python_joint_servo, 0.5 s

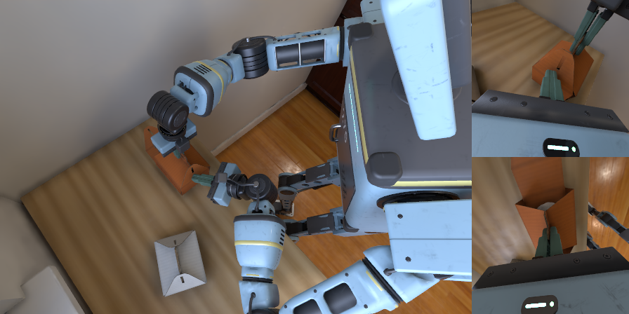R joints 89 4 -66 70 63 -101 102, 538 1 106, -3 3 -100, -68 -73 0, 3. L joints 75 36 -92 126 -8 -76 -96, 475 68 88, 84 -23 -49, -27 -96 0, 0. Torso joints 449. Base. Camera 419 326 819, -6 -42 -90, -99 -8 11
right.servo_j([1.545, 0.076, -1.150, 1.230, 1.098, -1.762, 1.776])
right.gripper.move(0.003)
left.servo_j([1.309, 0.628, -1.603, 2.194, -0.134, -1.335, -1.677])
left.gripper.move(0.000)
torso.move(0.449)
base.move(0.000, 0.000, 0.000)

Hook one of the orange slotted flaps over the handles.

right.servo_j([1.548, 0.061, -1.151, 1.200, 1.099, -1.758, 1.764])
right.gripper.move(0.000)
left.servo_j([1.309, 0.627, -1.603, 2.192, -0.134, -1.335, -1.677])
